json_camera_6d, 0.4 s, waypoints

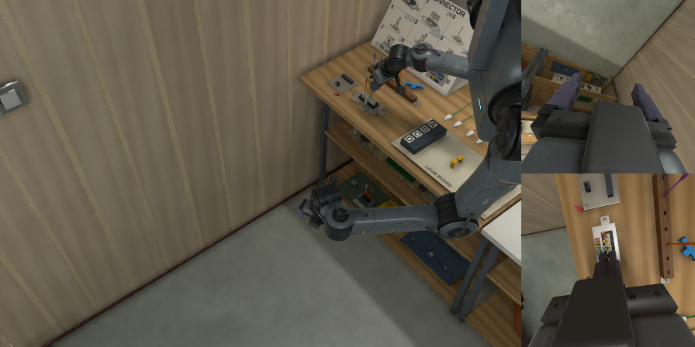R 421 -320 2060, -19 33 93, 81 -48 33, 5. L 169 144 1645, -1 39 92, -85 -49 20, 94. Base. Camera 1496, -6 -64 -76
{"right": {"position": [0.421, -0.320, 2.060], "rotation": [-0.549, -0.817, 0.174, 0.814, -0.475, 0.335], "gripper": 0.005}, "left": {"position": [0.169, 0.144, 1.645], "rotation": [-0.525, 0.781, -0.337, -0.851, -0.487, 0.196], "gripper": 0.094}, "base": [0.000, 0.000, 0.000]}

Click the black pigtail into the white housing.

{"right": {"position": [0.424, -0.313, 2.064], "rotation": [-0.557, -0.810, 0.185, 0.810, -0.481, 0.335], "gripper": 0.000}, "left": {"position": [0.169, 0.145, 1.644], "rotation": [-0.525, 0.781, -0.338, -0.851, -0.487, 0.196], "gripper": 0.094}, "base": [0.000, 0.000, 0.000]}
